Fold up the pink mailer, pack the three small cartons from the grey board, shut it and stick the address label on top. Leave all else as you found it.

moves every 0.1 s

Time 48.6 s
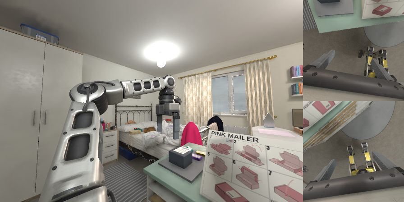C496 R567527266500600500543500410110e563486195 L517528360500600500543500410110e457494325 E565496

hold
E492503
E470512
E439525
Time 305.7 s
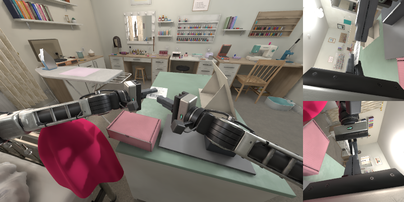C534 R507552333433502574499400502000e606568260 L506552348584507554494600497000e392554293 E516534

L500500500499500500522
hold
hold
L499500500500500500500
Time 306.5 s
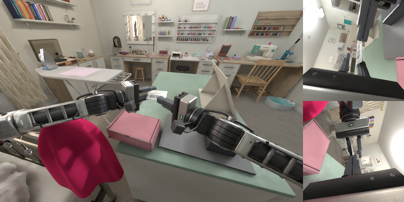C534 R507552333433503574498400502000e606568260 L504552346584507554494600496022e390553291 E516534

L487499493
L481497492
L477496492
L475496491
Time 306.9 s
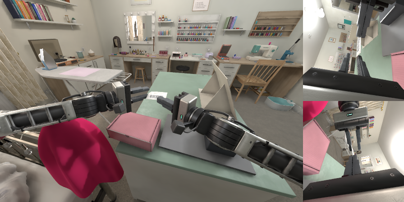C534 R507552333433503574498400502000e607568260 L496551343584507554494600496022e384548283 E516534

L478496492
L484497494
L487498496
L488498496
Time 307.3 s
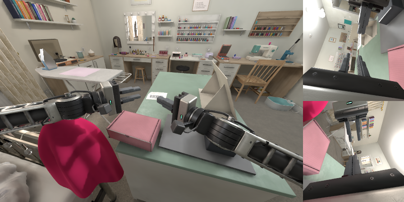C534 R507552333433503574498400502000e606568260 L488549340584507554494600496022e379541275 E516534

L492499496
L497500498
hold
hold
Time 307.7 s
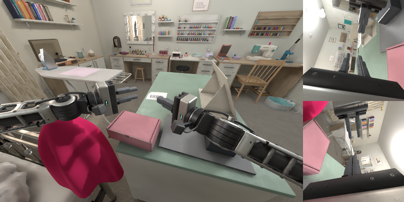C534 R507552333433503574498400502000e606568260 L486549339584507554494600496022e378539273 E516534

hold
L500500500
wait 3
L499500500
Le499504499
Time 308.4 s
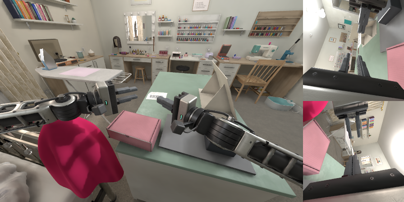C534 R507552333433503574498400502000e606568260 L486549339584507554494600496022e378539273 E516534

Le499505499
Le500506500
Le500505500
Le500505500
Le500512498
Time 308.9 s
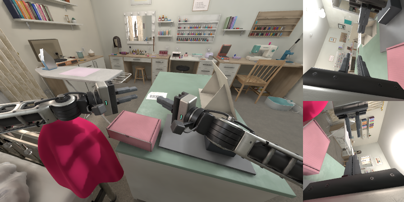C534 R507552333433503574498400502000e606568260 L486549339584507554494600496022e378539272 E516534

hold
hold
Le501507499
hold
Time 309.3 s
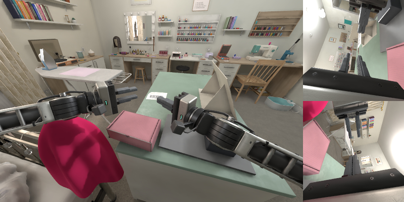C534 R507553333433503574498400502000e606568260 L486549339584507554494600496022e378543272 E516534

L499501501498499502500e501499501
L496501505495498505500
L494501508492496507500
L491500510490494508500
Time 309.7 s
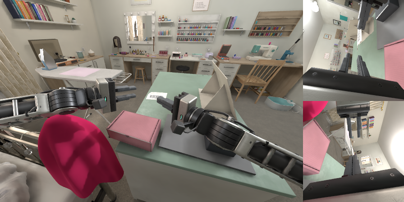C534 R507552333433503574498400502000e606568260 L484549342581518556487598487022e378538273 E516534

L491502509488495509500
L491502508488495510500
L491502508488495510500
L490501508488495509500
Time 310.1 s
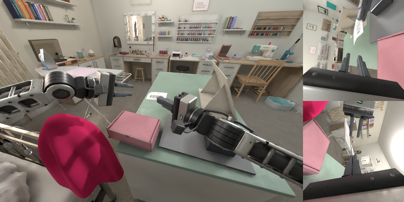C534 R507552333433503574498400502000e606568260 L480550346572539557475592469022e380542276 E516534

R498501500499500500500 L491502508488495509500
R482510501496502497500 L491502509488495510500
R464521502491504493500 L490502508487495510478
R454526502489505491500 L490507507487494510500
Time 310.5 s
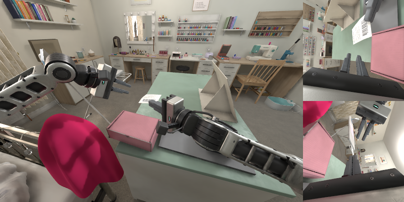C534 R497558333437514576492401511000e600569266 L476551349561558553466580451002e385549285 E516534

R453527501488505490500 L491513505486493511500
R454527501488505490500 L492516504486493512500
R456526501489505491500 L491516504486494512500
R471516500493504494500 L491515504486494512500
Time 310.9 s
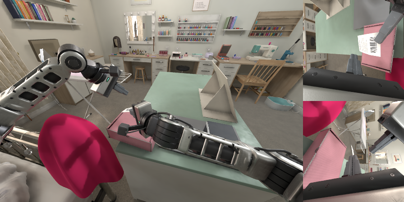C534 R478569334445534576480406528000e579570278 L472557351545578544460562432000e393551294 E516534

L491515503486493511500
R501501500 L492515503486493511500
L492514503486494512500
L491514503486494512500
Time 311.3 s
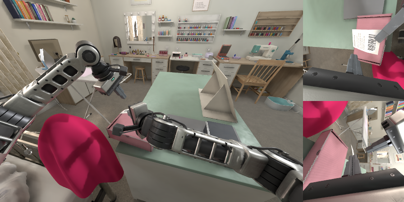C534 R477570334447536577479407529000e575570280 L469564352527592529458539418000e401551302 E516534

L492514502486494512500e515493514
L492514502486493511500e513486513
L491513503486493511500e512483512
L491513502486494512500e512483511
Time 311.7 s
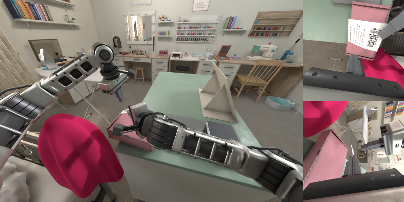C534 R477570334446536577479407529000e575570280 L465570353509599510462513408000e406546308 E516534

R500501500 L492512502487494511500e512484510
R500510500 L495507501491496507500e509490507
R500520500 Le504496503
R500525500
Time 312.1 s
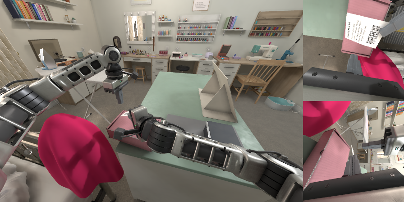C534 R477575334446536577479407529000e575572278 L463572353500600500466500406000e410542311 E516534

R500526500
R500521499
R500514497
R501511496
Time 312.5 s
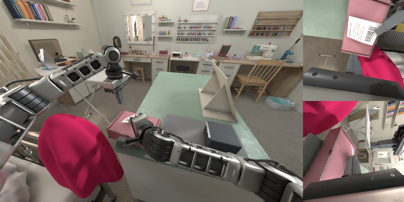C534 R477583333446536577479407529000e576577275 L463572353500600500466500406000e410542311 E516534

R501510496
R500511496
R500512496
R501512496
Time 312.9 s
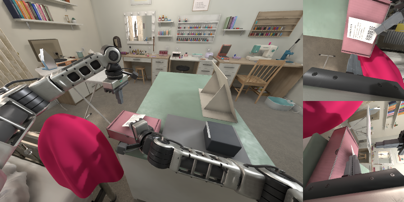C534 R478588331446536577479407529000e576580273 L463572353500600500466500406000e410542311 E516534

R501512496
R500508498
hold
hold
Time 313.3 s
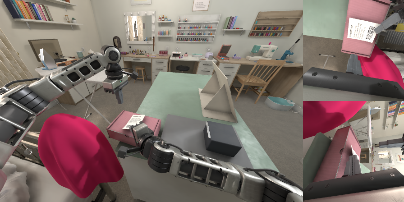C534 R478591330446536577479407529000e576582271 L463572353500600500466500406000e410542311 E516534

hold
hold
hold
R500499500
hold
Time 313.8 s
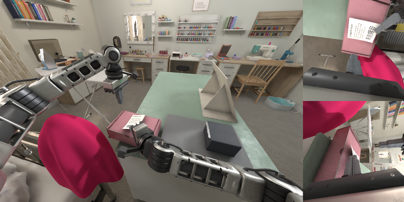C534 R478591330446536577479407529000e576582271 L463572353500600500466500406000e410542311 E516534

hold
hold
L509514495500500500540e500500500
L519527490500500500540e502502501
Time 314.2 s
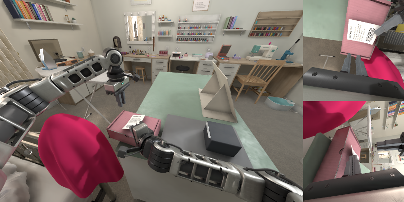C534 R478591330446536577479407529000e576582271 L466576352500600500466500406030e410542311 E516534

L523532488500500500529
L522532489
L513531493
L505527497
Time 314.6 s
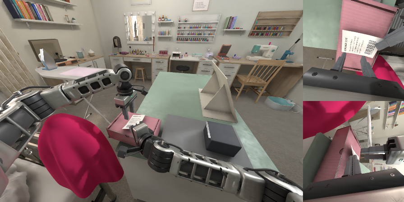C534 R478591330446536577479407529000e576582271 L473589348500600500466500406044e412546311 E516534

L500520500
L500513500
L500509500
R500500500500500500516 L500508500
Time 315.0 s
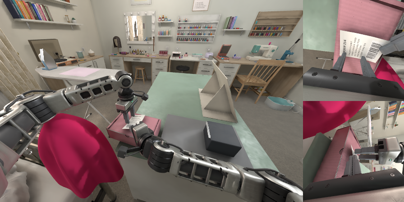C534 R478591330446536577479407529003e576582271 L473595348500600500466500406044e412549311 E516534

L499505500
L499502500
hold
hold
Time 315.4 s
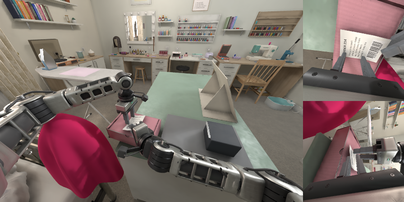C534 R478591330446536577479407529017e576582271 L473596348500600500466500406044e412549310 E516534

R500502500
R500504500 L500501500
R500504500 L500503500
L500506500
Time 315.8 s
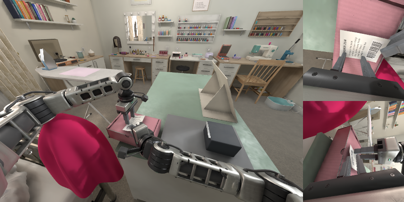C534 R478592331446536577479407529017e576582271 L473596348500600500466500406044e412550311 E516534

L500506500
hold
hold
hold
